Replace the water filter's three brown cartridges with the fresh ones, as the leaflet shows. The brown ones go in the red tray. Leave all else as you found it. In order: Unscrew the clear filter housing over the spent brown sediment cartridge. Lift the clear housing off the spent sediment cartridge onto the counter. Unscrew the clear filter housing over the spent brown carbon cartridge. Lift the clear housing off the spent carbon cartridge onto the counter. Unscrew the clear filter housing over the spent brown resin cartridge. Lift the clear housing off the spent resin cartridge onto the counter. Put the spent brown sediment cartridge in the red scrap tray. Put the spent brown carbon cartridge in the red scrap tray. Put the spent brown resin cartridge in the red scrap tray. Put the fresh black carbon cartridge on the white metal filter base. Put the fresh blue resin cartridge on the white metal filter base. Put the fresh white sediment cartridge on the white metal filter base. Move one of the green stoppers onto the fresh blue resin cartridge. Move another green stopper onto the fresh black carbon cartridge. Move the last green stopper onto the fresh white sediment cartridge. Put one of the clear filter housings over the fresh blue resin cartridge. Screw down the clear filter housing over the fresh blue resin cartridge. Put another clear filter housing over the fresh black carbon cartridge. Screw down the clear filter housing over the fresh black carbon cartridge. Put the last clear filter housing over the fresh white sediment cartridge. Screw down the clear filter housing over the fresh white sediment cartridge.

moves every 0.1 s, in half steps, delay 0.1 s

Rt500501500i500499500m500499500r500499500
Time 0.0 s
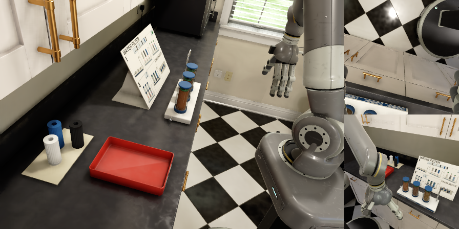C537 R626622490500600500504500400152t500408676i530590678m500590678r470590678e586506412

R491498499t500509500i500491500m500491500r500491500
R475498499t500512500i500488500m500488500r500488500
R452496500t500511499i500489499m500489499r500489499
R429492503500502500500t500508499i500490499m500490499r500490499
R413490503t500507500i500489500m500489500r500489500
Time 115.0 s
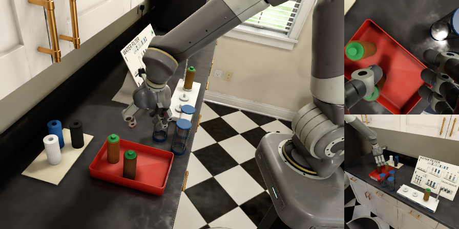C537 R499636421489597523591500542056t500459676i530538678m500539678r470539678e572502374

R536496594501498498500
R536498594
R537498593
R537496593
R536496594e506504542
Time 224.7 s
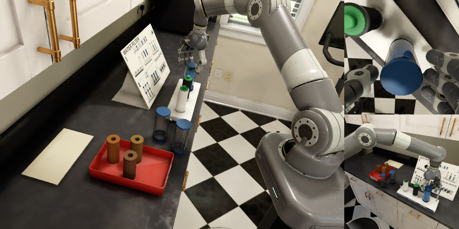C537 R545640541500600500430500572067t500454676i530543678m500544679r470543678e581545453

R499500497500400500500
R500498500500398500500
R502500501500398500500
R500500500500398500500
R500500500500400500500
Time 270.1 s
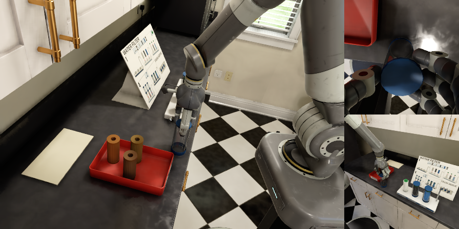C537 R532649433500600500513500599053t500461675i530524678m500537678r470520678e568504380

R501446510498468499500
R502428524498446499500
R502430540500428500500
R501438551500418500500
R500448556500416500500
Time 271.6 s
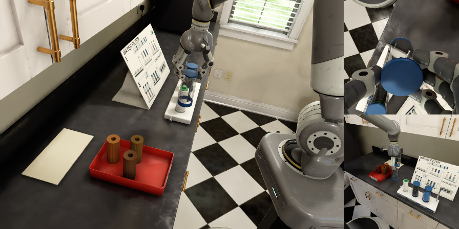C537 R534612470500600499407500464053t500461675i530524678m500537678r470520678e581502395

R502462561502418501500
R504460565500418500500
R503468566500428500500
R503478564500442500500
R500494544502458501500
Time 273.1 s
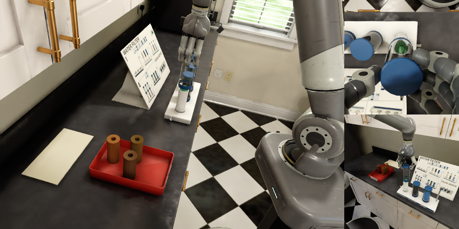C537 R534610492500600500473500404053t500461675i530524678m500537678r470520678e577508409

R501570498499478502500e483516518
R502576501500474500500
R502576501502474501500e495516529
R501568498502482501500e504514533
R501554498500492500500e506514529
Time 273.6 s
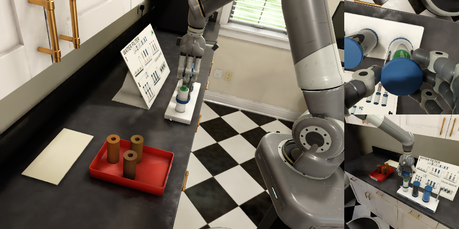C537 R534630492500600500493500400053t500461675i530524678m500537678r470520678e573513415

R500536500500496500500e506510522
R500522500e506506513
R501510498
hold
hold
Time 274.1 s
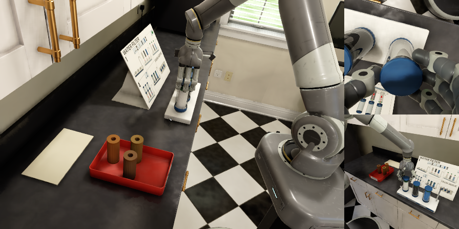C537 R534639493500600500497500400053t500461675i530523678m500537678r470520678e574516421

R502502497502528501500
R502502497502556501500
R502502497500580500500
R502502497500596500500
R502502497501602498500
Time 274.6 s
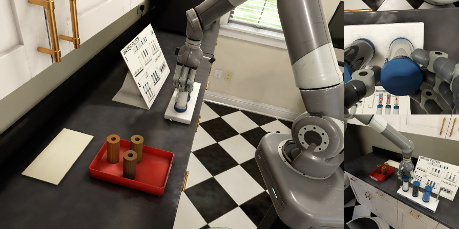C537 R534640493500600500460500408053t500461675i530523678m500537678r470520678e572516419

R500502496501604498500
R500502496500604500500
R500502496500604500500
R500502496501604498500e462510478
R500502496499604497500
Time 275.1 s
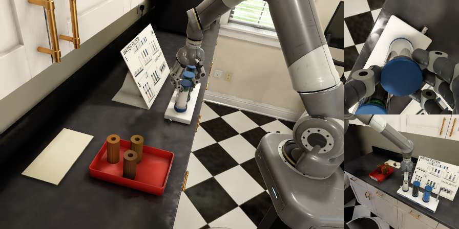C537 R534640493499600500400499493053t500461675i530523678m500537678r470520678e563518414

R500502496498604499500
R500502496500604500500
R499502495501604498500e458518476
R499502495498604499500
R499502495498604499500
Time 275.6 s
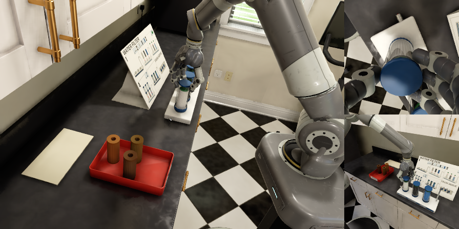C537 R535640493500600501432499574053t500461675i530523678m500537678r470520678e555521410

R499502495498604499500
R498502496498602499500e453532478
R498502496498602499500
R498502496498604499500
R498502496500604500500
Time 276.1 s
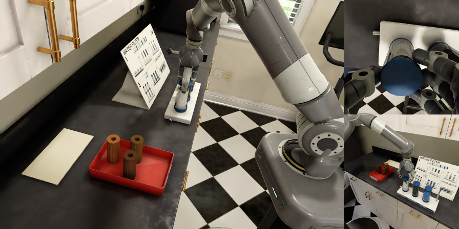C537 R535640493500600500525500597053t500461675i530523678m500537678r470520678e544528404

R498502496500604500500
R498502496499604502500
R498502499499602502500e458550485
R498502499497602501500
R498502499497604501500
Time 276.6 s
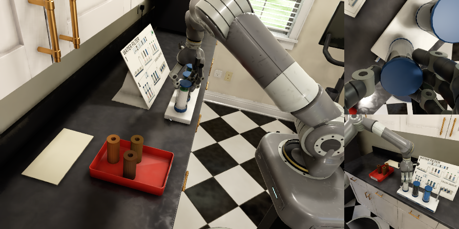C537 R535640492500600501595500531053t500461675i530523678m500537678r470520678e533539398

R499502497500604500500
R499502497500604500500
R499502497499604502500
R499502497501602503500e470564492
R501502498502602501500
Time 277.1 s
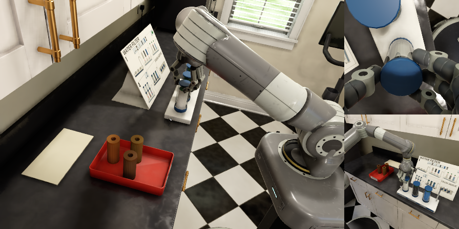C537 R534640492500600500578500437053t500461675i530523678m500537678r470520678e524553396

R501502498500604500500
R501502498500600500500t500522495i500489497m500489498r500488496
R501502498500584500500t500507499i500496499m500496499r500496499
R501502498500562500500t500499500i500501500m500501500r500501500
R501502498500534500500t500498500i500502500m500502500r500502500
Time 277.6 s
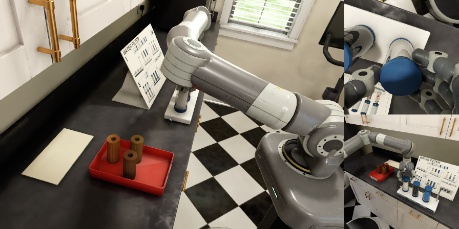C537 R534640492500600500491500400054t500459676i530523678m500537678r470520678e518571395

R501502498t500498500i500504500m500504500r500504500
Rt500497500i500505500m500505500r500505500
Rt500491500i500518500m500509500r500517500
Rt500490500i500517500m500505501r500521500
Rt500494500m500501500
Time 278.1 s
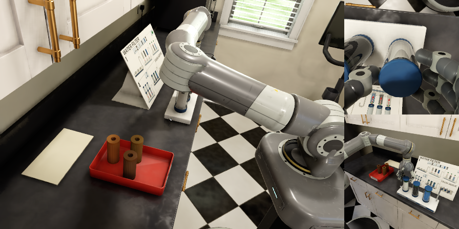C537 R534641492501600500482500402067t500454676i530534678m500544678r470531678e517572395

R500500500500496500500t500501500m500498500r500509500
R500500500500474500500t500505500
R500498500500448500500
R500498500499424502500e511458497
R500500500499406502500
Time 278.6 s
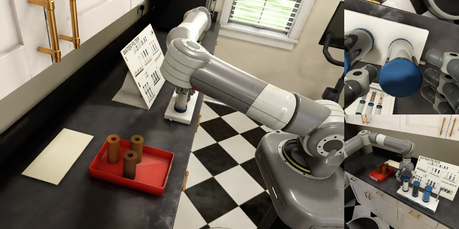C537 R534641492501600500503500400067t500453676i530543678m500543678r470543678e518568395

R500498500500400500500
R500498500502398501500
R501498498502398501500
R500498500500398500500e525448505
R498498499500398500500
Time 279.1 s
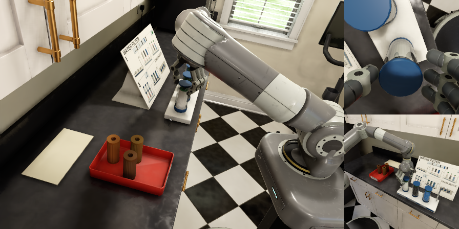C537 R534641492500600500584500445066t500454676i530543678m500543678r470543678e524552396

R498500499500400500500
R501498498500400500500
R500498500500398500500
R502498501500398500500
R500500500500398500500e536460514
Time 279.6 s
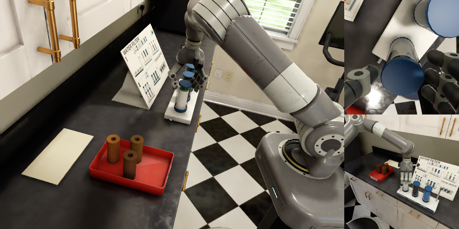C537 R534640492500600499591500541066t500454676i530543678m500543678r470543678e534537400

R500500500500400500500
R501498498500400500500
R500498500500398500500
R500498500500400500500
R500498500499400502500
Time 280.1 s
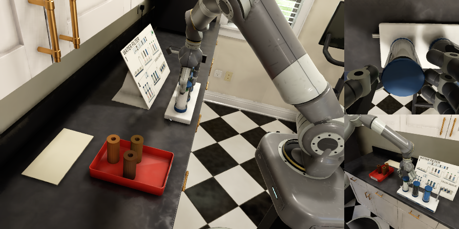C537 R534640492501600500515500599066t500454676i530543678m500543678r470543678e545527405

R500500500499398502500e536478518
R500500500500398500500
R501500498500398500500
R500498500500400500500
R502498501500400500500
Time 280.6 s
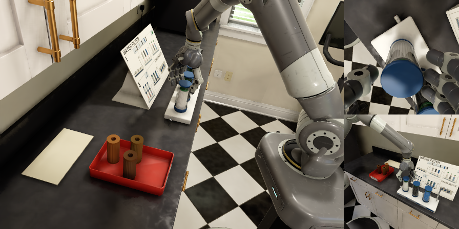C537 R534640492500600500425500566066t500454676i530543678m500543678r470543678e556520410

R500498500500398500500
R498500499500398500500
R500500500500400500500
R500500500500400500500e524494514
R500498500500398500500
